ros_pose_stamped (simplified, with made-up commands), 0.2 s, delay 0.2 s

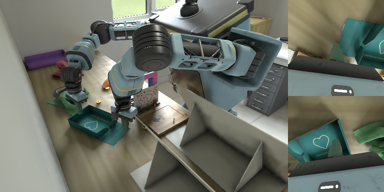R 563 -211 864, 3 1 -100, 37 -93 0, 0. L 396 3 846, 1 1 -100, 53 -85 -1, 0. Base. Camera 594 631 1434, -36 -76 -54, -89 45 -4
right_pose: {position: {x: 0.5630, y: -0.2105, z: 0.8644}, orientation: {x: -0.982, y: -0.186, z: -0.014, w: 0.004}}
right_gripper: {position: 0.0000}
left_pose: {position: {x: 0.3960, y: 0.0030, z: 0.8459}, orientation: {x: -0.961, y: -0.277, z: -0.005, w: 0.006}}
left_gripper: {position: 0.0000}
base: {forward: 0.0000, left: 0.0000, turn_left: 0.000}

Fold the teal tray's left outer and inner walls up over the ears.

right_pose: {position: {x: 0.5404, y: -0.1945, z: 0.8303}, orientation: {x: -0.989, y: -0.146, z: 0.003, w: -0.001}}
left_pose: {position: {x: 0.3938, y: 0.0059, z: 0.8225}, orientation: {x: -0.962, y: -0.272, z: 0.003, w: 0.002}}
base: {forward: 0.0001, left: 0.0000, turn_left: 0.000}
